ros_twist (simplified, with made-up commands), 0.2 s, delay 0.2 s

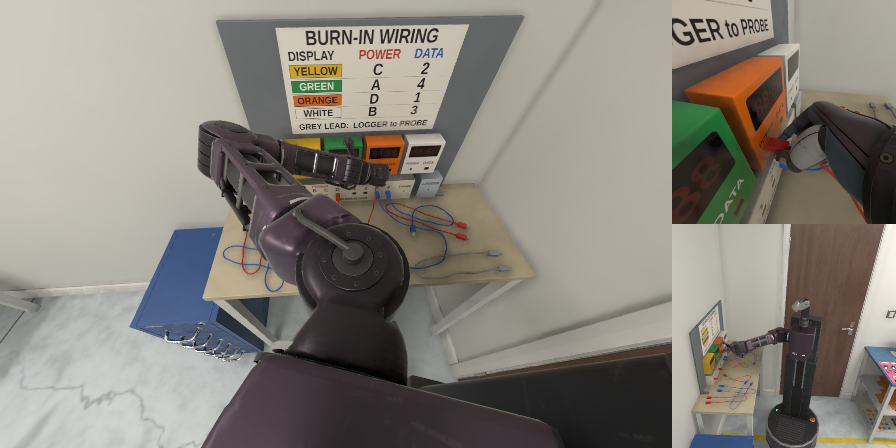R 65 -651 143, 17 -67 -73, -97 -25 0, 2, tips 9 31 103, 13 53 105, 6 38 53, -8 36 47, -18 35 43. Base. Head -78 52. Camera 64 -72 606, 13 -60 -79, -98 -21 0

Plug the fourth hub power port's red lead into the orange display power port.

twist: {linear: {x: -0.012, y: 0.009, z: 0.002}, angular: {x: 0.00, y: 0.00, z: 0.00}}
gripper: {position: 0.000}
thumb: {thumb_x: -0.020, thumb_y: -0.069, thumb_z: 0.043}
index: {index_x: -0.018, index_y: 0.076, index_z: 0.056}
middle: {middle_x: 0.000, middle_y: 0.000, middle_z: 0.000}
ring: {ring_x: 0.000, ring_y: 0.000, ring_z: 0.000}
little: {little_x: 0.000, little_y: 0.000, little_z: 0.000}
cmd_vel: {linear: {x: 0.000, y: 0.000}, angular: {z: 0.00}}
head: {pan: 0.00, tilt: 0.00}
